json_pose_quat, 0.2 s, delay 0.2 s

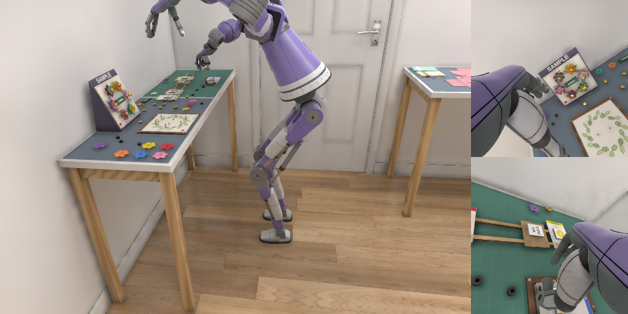R 442 -282 889, 4 -1 -100, 85 -53 4, 13, tips 18 27 107, 17 67 108, 7 43 74, -10 40 66. L 398 325 1180, 0 0 -100, -100 0 0, 96, tips 15 12 123, 21 -106 124, 4 -106 125, -13 -107 122. Base. Camera -70 1551 1346, 17 -86 -48, -99 -16 -5
{"right": {"position": [0.442, -0.282, 0.889], "rotation": [0.013, 0.873, 0.487, 0.014], "gripper": 0.013, "thumb": [0.018, 0.027, 0.107], "index": [0.017, 0.067, 0.108], "middle": [0.007, 0.043, 0.074], "ring": [-0.010, 0.040, 0.066]}, "left": {"position": [0.398, 0.325, 1.180], "rotation": [0.000, -0.707, 0.707, 0.000], "gripper": 0.096, "thumb": [0.015, 0.012, 0.123], "index": [0.021, -0.106, 0.124], "middle": [0.004, -0.106, 0.125], "ring": [-0.013, -0.107, 0.122]}, "base": [0.000, 0.000, 0.000]}

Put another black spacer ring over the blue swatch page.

{"right": {"position": [0.456, -0.186, 0.893], "rotation": [0.012, 0.801, 0.599, 0.015], "index": [0.018, 0.067, 0.108], "middle": [0.007, 0.043, 0.075], "ring": [-0.010, 0.040, 0.065]}}
